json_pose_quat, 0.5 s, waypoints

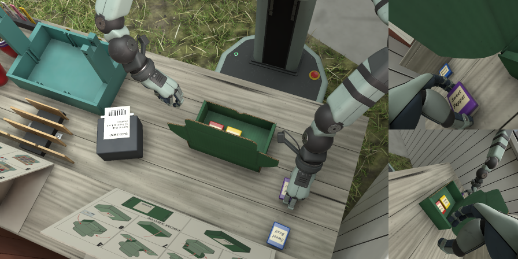R 503 -180 148, 15 -1 -99, 5 100 0, 35, tips 13 15 104, 20 63 105, 5 62 105, -8 34 55. L 606 209 29, 0 -1 -100, -100 -2 0, 57, tips 13 -4 105, 20 -73 105, 5 -73 105, -8 -34 52. Base. Camera 880 149 1111, -30 -22 -93, -36 93 -10
{"right": {"position": [0.503, -0.180, 0.148], "rotation": [0.077, 0.026, 0.997, -0.004], "gripper": 0.035, "thumb": [0.013, 0.015, 0.104], "index": [0.020, 0.063, 0.105], "middle": [0.005, 0.062, 0.105], "ring": [-0.008, 0.034, 0.055]}, "left": {"position": [0.606, 0.209, 0.029], "rotation": [0.003, 0.713, -0.702, 0.004], "gripper": 0.057, "thumb": [0.013, -0.004, 0.105], "index": [0.020, -0.073, 0.105], "middle": [0.005, -0.073, 0.105], "ring": [-0.008, -0.034, 0.052]}, "base": [0.000, 0.000, 0.000]}

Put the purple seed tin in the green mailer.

{"right": {"position": [0.502, -0.179, 0.148], "rotation": [0.074, 0.023, 0.997, -0.006], "index": [0.019, 0.062, 0.105], "ring": [-0.008, 0.034, 0.054]}, "left": {"position": [0.535, 0.199, 0.100], "gripper": 0.043, "thumb": [0.013, -0.021, 0.104], "index": [0.020, -0.063, 0.105], "middle": [0.005, -0.064, 0.104], "ring": [-0.008, -0.034, 0.049]}, "base": [-0.001, 0.000, 0.000]}
